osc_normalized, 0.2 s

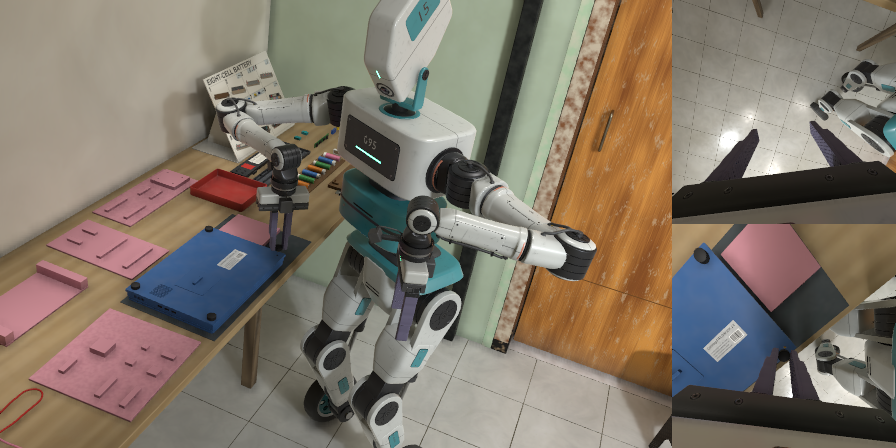R 297 -134 72, 0 0 -100, -94 34 0, 21. L 304 355 175, 0 -1 -100, -57 -82 1, 94. Base. Camera 1185 1168 1094, -55 -66 -51, -81 58 12

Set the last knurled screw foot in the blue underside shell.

[-0.013, -0.035, -0.019, 0.005, 0.013, 0.001, 0.85, 0.000, 0.000, 0.000, 0.000, 0.000, 0.000, -0.47, 0.000, 0.000, 0.000]
